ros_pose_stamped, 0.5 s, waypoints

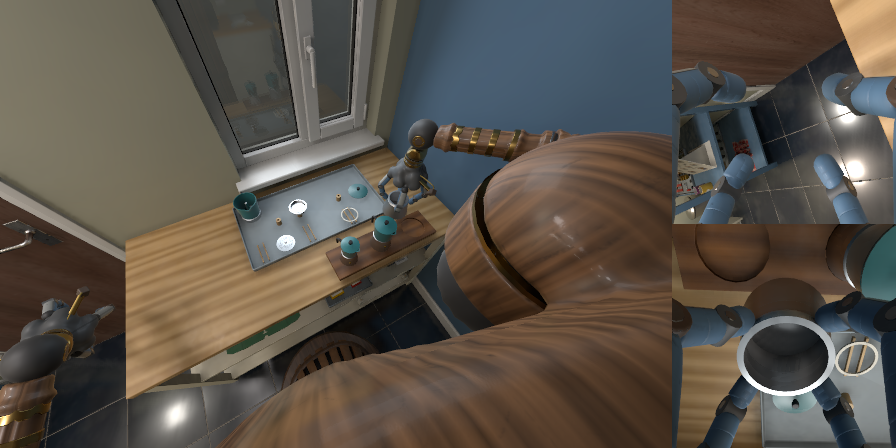R 473 -522 184, 1 0 -100, 70 72 1, 75, tips 0 -45 178, 48 0 178, 0 49 178, -47 0 178. L 560 577 155, 59 40 -70, 28 -92 -29, 90, tips 0 55 179, 54 0 179, 0 -55 179, -54 0 179. Base. Head -29 57. Camera 96 -35 859, 48 -26 -84, -48 -88 0
right_pose: {position: {x: 0.4727, y: -0.5223, z: 0.1844}, orientation: {x: 0.377, y: 0.926, z: 0.003, w: 0.003}}
right_gripper: {position: 0.0748}
right_thumb: {thumb_x: 0.0000, thumb_y: -0.0455, thumb_z: 0.1780}
right_index: {index_x: 0.0477, index_y: 0.0000, index_z: 0.1785}
right_middle: {middle_x: 0.0002, middle_y: 0.0489, middle_z: 0.1783}
right_ring: {ring_x: -0.0465, ring_y: -0.0001, ring_z: 0.1785}
left_pose: {position: {x: 0.5602, y: 0.5768, z: 0.1548}, orientation: {x: -0.919, y: -0.083, z: -0.336, w: 0.187}}
left_gripper: {position: 0.0898}
left_thumb: {thumb_x: 0.0000, thumb_y: 0.0549, thumb_z: 0.1787}
left_index: {index_x: 0.0544, index_y: 0.0000, index_z: 0.1786}
left_middle: {middle_x: 0.0000, middle_y: -0.0545, middle_z: 0.1787}
left_ring: {ring_x: -0.0543, ring_y: 0.0000, ring_z: 0.1786}
base: {forward: 0.0000, left: 0.0000, turn_left: 0.000}
head: {pan: -0.500, tilt: 0.986}

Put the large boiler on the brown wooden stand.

right_pose: {position: {x: 0.4083, y: -0.5891, z: 0.1542}, orientation: {x: 0.378, y: 0.926, z: 0.001, w: 0.001}}
right_gripper: {position: 0.0598}
right_thumb: {thumb_x: 0.0000, thumb_y: -0.0319, thumb_z: 0.1728}
right_index: {index_x: 0.0247, index_y: -0.0002, index_z: 0.1701}
right_middle: {middle_x: 0.0002, middle_y: 0.0269, middle_z: 0.1708}
right_ring: {ring_x: -0.0245, ring_y: 0.0016, ring_z: 0.1712}
left_pose: {position: {x: 0.5601, y: 0.5770, z: 0.1548}, orientation: {x: -0.920, y: -0.083, z: -0.335, w: 0.187}}
left_gripper: {position: 0.0899}
left_index: {index_x: 0.0542, index_y: 0.0000, index_z: 0.1782}
left_middle: {middle_x: 0.0000, middle_y: -0.0543, middle_z: 0.1791}
left_ring: {ring_x: -0.0541, ring_y: 0.0000, ring_z: 0.1782}
base: {forward: 0.0001, left: 0.0000, turn_left: 0.000}
